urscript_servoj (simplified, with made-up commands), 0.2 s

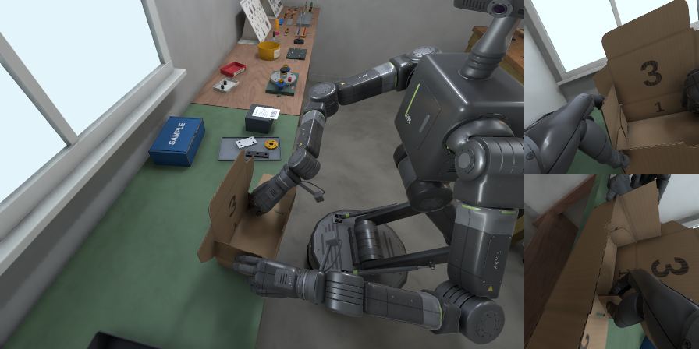R joints 75 -9 -92 71 29 -62 27, 523 190 829, 43 -24 -87, 53 85 2, 0, tips 13 43 120, 19 55 124, 6 53 122, -10 43 56, -22 41 51. L joints 0 42 18 107 64 -44 1, 500 404 888, 48 -32 -82, -87 -9 -48, 89, tips 15 6 124, 24 -99 125, 6 -99 125, -10 -40 66, -22 -39 60. Torso joints 263. Base. Camera 457 626 1489, 8 -66 -74, -99 -12 0
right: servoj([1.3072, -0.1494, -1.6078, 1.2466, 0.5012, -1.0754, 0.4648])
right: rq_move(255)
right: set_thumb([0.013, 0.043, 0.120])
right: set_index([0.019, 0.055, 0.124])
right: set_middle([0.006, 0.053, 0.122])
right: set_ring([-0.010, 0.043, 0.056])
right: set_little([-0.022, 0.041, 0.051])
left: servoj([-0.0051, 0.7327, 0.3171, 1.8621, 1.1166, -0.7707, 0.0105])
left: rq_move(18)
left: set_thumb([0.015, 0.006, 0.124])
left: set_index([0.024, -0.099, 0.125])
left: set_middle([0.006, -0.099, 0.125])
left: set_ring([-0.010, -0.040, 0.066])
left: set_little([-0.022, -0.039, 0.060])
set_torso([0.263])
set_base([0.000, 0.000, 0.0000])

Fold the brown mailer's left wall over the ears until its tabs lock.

right: servoj([1.2923, -0.1475, -1.6170, 1.2272, 0.5073, -1.0605, 0.4610])
right: set_thumb([0.020, 0.073, 0.103])
right: set_index([0.020, 0.038, 0.115])
right: set_middle([0.005, 0.038, 0.114])
right: set_little([-0.021, 0.041, 0.051])
left: servoj([0.0134, 0.7760, 0.2832, 1.8198, 1.2697, -0.7512, -0.1750])
left: rq_move(28)
left: set_thumb([0.016, 0.001, 0.125])
left: set_index([0.025, -0.099, 0.125])
left: set_ring([-0.010, -0.040, 0.065])
left: set_little([-0.021, -0.039, 0.060])
set_base([0.000, 0.000, 0.0002])
